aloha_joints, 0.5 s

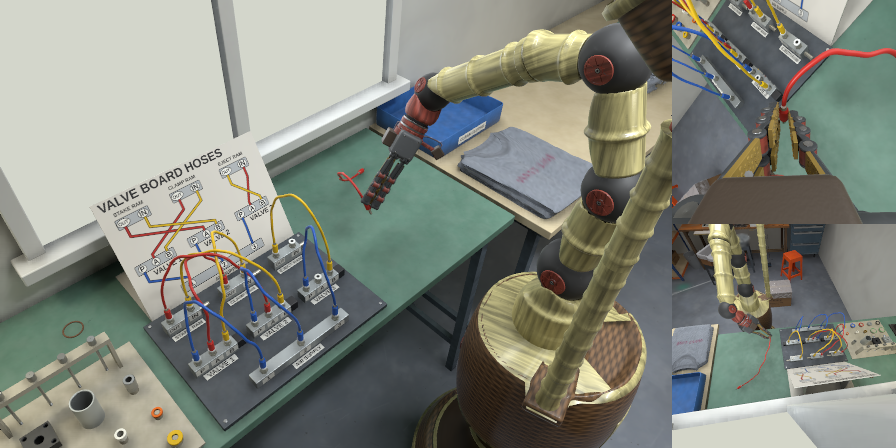R joints 18 -5 15 117 42 57 -70, 488 17 193, 22 52 -83, 51 -78 -35, 12. Torso joints 70. Base. Camera 23 892 1049, 39 -61 -69, -84 -54 -1
[0.312, -0.096, 0.265, 2.042, 0.726, 1.003, -1.226, 0.09, 0.070, 0.000, 0.000, 0.000]

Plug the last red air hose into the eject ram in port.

[0.129, -0.057, 0.424, 1.960, 1.189, 0.704, -1.739, 0.00, 0.070, 0.000, 0.000, 0.000]
